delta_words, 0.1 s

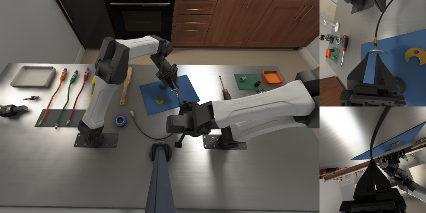R 101 566 262, -6 61 79, -99 -16 5, 2. L 80 547 404, 62 63 -48, -74 67 -7, 22. Camera 1487, 0 88 48, 100 0 0

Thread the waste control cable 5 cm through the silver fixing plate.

R left 1 away 1 tipaway 0 close 2 L close 10
